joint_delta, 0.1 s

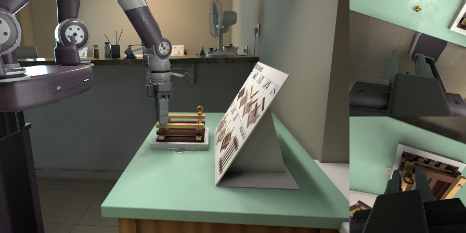R joints -40 36 30 81 0 32 -169, 391 86 98, 0 1 -100, -47 88 0, 28. L joints 36 3 39 111 0 27 -28, 297 361 172, -1 -1 -100, 13 -99 0, 36. Torso joints 788. Base. Camera 565 -816 338, -14 96 -25, 99 14 -2

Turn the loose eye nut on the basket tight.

R500498501502497497507500 B500500500
